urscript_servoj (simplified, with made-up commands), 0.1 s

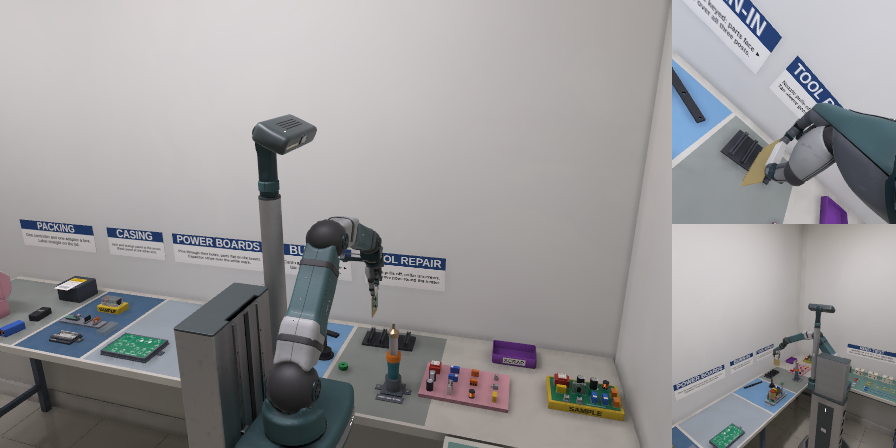R joints -90 34 81 28 -3, 52 672 246, 3 0 -100, -3 100 0, 21, tips 15 21 124, 14 70 125, 7 44 63. Torso joints 589. Base. Camera 490 -864 969, -33 90 -29, 94 34 -3
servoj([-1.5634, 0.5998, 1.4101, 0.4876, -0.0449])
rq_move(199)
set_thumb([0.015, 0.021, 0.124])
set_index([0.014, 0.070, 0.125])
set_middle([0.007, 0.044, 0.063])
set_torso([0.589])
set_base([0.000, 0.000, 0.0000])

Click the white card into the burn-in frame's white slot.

rq_move(240)
set_thumb([0.015, 0.040, 0.120])
set_index([0.017, 0.052, 0.120])
set_middle([0.007, 0.045, 0.062])
set_base([-0.057, 0.000, -0.0012])
